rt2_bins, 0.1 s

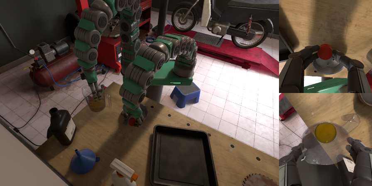R 442 -419 138, 3 -5 -100, 86 51 0, 110, tips 0 -64 146, 12 63 147, -12 63 147. L 609 -196 89, -11 -2 -99, -41 -91 7, 30, tips 0 24 145, 12 -23 147, -12 -23 147. Camera 1034 -179 740, -69 3 -72, 1 100 2

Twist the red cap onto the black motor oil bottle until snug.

0 128 128 128 128 128 128 63 128 128 128 128 128 128 128 128 128 128 128 128 128 128 128 225 128 128 128 128 128 128 128 128 128
